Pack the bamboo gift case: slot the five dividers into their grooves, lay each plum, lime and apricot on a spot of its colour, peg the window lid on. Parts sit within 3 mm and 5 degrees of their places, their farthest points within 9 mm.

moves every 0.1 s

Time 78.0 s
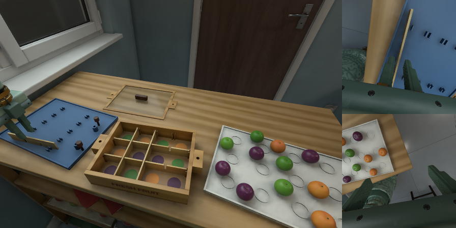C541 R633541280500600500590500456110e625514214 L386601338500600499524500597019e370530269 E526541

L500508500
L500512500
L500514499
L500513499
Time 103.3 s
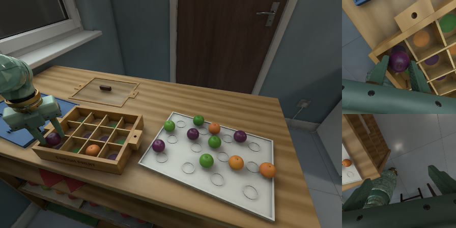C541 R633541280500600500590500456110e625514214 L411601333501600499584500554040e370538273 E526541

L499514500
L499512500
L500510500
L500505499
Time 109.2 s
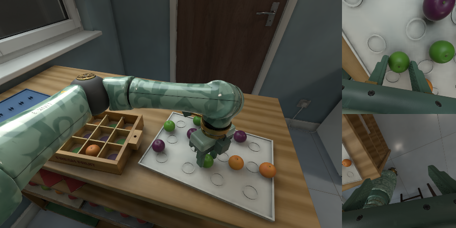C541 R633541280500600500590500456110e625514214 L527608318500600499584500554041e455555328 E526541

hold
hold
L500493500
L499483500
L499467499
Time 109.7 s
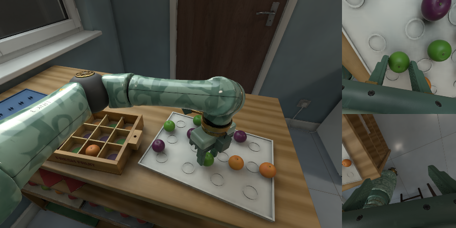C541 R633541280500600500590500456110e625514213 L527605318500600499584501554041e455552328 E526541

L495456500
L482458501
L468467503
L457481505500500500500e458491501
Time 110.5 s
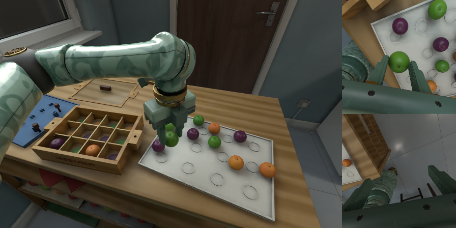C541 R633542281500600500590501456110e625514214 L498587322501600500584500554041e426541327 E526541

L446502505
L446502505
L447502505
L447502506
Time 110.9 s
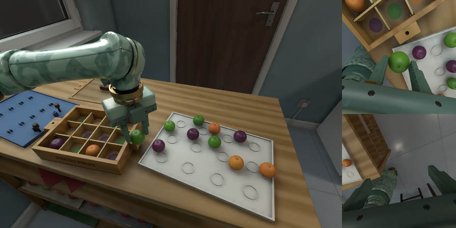C541 R633541281500600500590501456110e625514214 L475588324501600500584500554041e403542318 E526541

L446502505
L446501505
L447501505
L447501505
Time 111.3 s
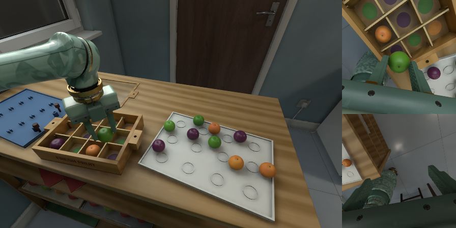C541 R633541281500600500590501456110e625514214 L453588327501600500584500554041e385542302 E526541

L447502505
L448503505
L452506504
L466509503
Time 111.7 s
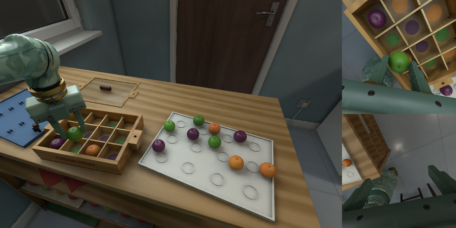C541 R633541281500600500590501456110e625514214 L431590329500600499584500554041e374539284 E526541

L481510502
L493507501
L498502500501499500500
hold
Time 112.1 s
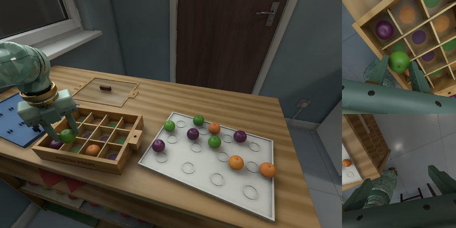C541 R633541281500600500590500456110e625514214 L425593330500600500584500554041e372539280 E526541

L500499499
hold
hold
L501499499
hold
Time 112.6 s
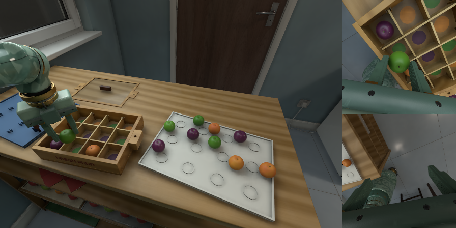C541 R633541281500600500590500456110e625514214 L426593330500600500584500555041e372539280 E526541

hold
hold
L500507500
L501515500
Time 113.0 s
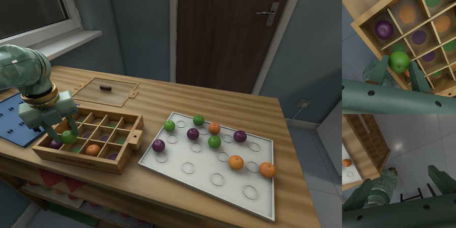C541 R633541281500600500590500456110e625514214 L426595330500600500584500555041e372539280 E526541

L500520499
L500521499
L500518499
L500514500
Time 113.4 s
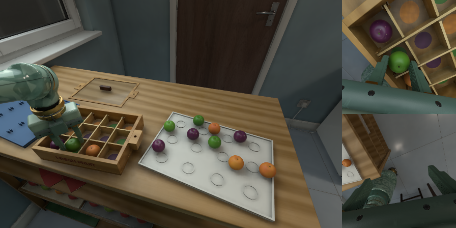C541 R633541281500600500590500456110e625514214 L426604329500600500584500555041e372539281 E526541

L500512500
L500510500
L499505499
L499501499
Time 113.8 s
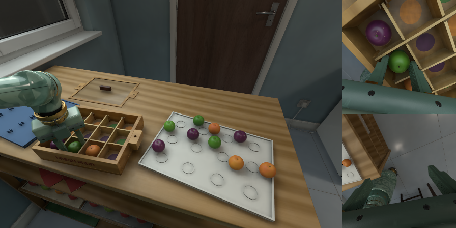C541 R633541281500600500590500456110e625514214 L426607329500600500584500555041e373539282 E526541

hold
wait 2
L500500500500501500503
hold
L500500500500500500500
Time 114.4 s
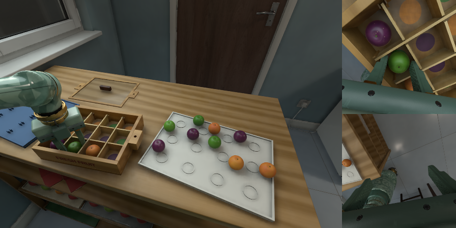C541 R633541281500600500590500456110e625514214 L426607330500600500584500554044e373539282 E526541

L500500499
hold
hold
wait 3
L500493500
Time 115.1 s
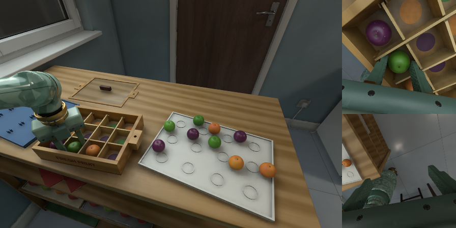C541 R633541281500600500590500456110e625514214 L426608329500600500584500554044e373539282 E526541

L500484500
L503471500
L509464499500500500509
L524472500
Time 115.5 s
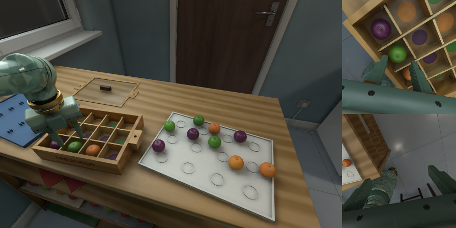C541 R633541281500600500590500456110e625514214 L428596330500600500584499554048e373539282 E526541

L539485502
L547495503
L549500503
L549501502e531507541
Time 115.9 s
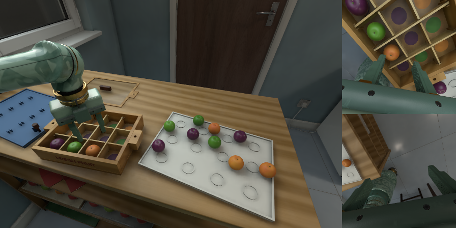C541 R633541281500600500590500456110e625514214 L447593331500600500584500554053e382543298 E526541

L549501502
L549501502
L549502501499500500500
L548502502
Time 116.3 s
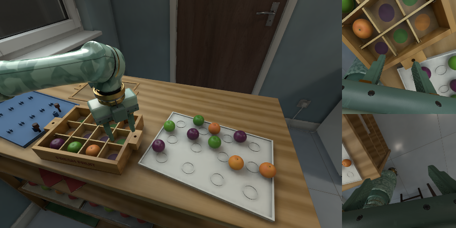C541 R633541281500600500590500456110e625514214 L468594331499600499584501554053e398545314 E526541

L548502502
L545505502
L541510502
L527513501
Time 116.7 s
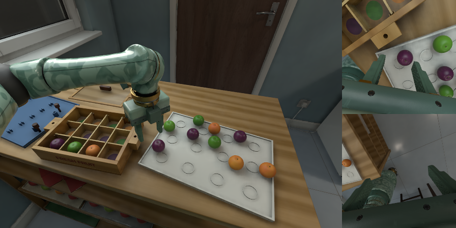C541 R633541281500600500590500456110e625514214 L488597332499600499584501554053e416547324 E526541

L513513500
L503508500
hold
hold
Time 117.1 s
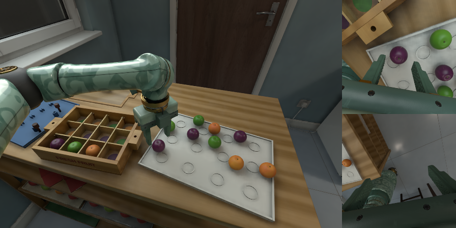C541 R633541281500600500590500456110e625514214 L491600332500600499584501554053e420549325 E526541

hold
hold
hold
L499500499
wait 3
L500504500500500500497
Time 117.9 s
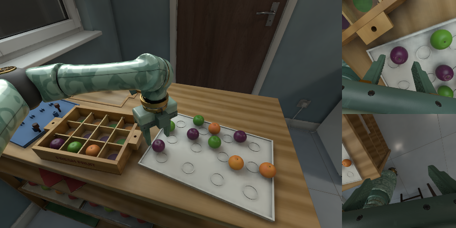C541 R633541281500600500590500456110e625514214 L491601332500600499584501554053e419549325 E526541

L500509500
L500513499500500500497
L500515499
L499514500500500500497
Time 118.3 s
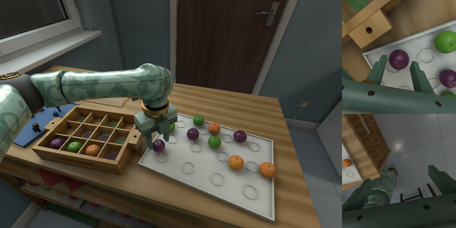C541 R633541281500600500590500456110e625514214 L491607332500600499584501554044e419552325 E526541

L499510500
L500505499500500500497
hold
L500500500500500500497
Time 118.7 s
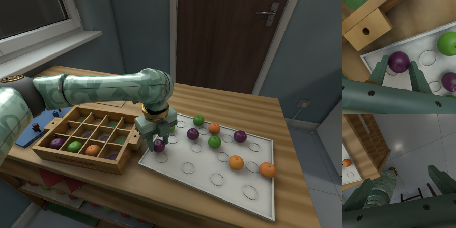C541 R633541281500600500590500456110e625514214 L491609332500600499584501554041e419554324 E526541

hold
L499499500
L499492500
L500481499
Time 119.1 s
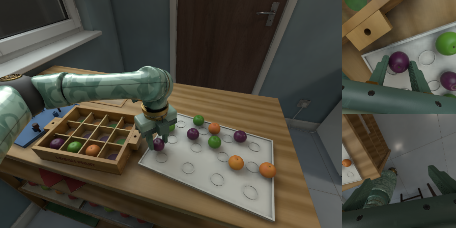C541 R633541280500600500590500456110e625514214 L491606332500600499584501554040e419553324 E526541

L499466498
L494455498
L480460494
L465472490
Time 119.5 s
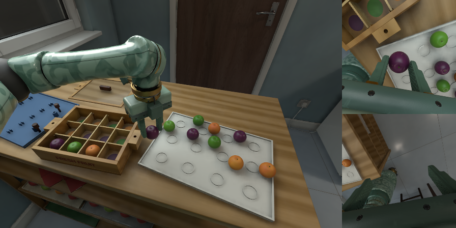C541 R633542281500600500590501456110e625514214 L485590331500600499584501554040e415544324 E526541

L453487487
L448498486
L448505485
L452509486
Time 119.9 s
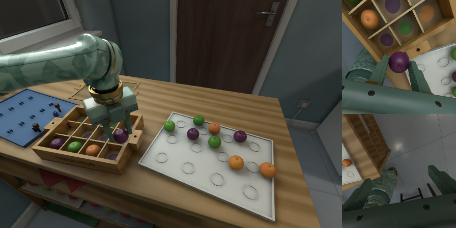C541 R633541281500600500590501456110e625514214 L464589325500600499584500554040e396542312 E526541

L466511490
L480511494
L491508498
hold
